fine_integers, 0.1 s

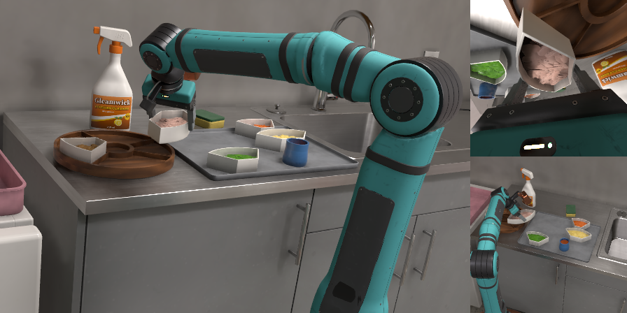R 564 217 98, 48 -26 -84, 48 88 0, 84. Camera -862 567 511, 89 -33 -31, -30 -95 14
56362,21659,9789,6368,24906,-1853,8373

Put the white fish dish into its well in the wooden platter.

51141,27599,9763,11733,23197,-3479,7258
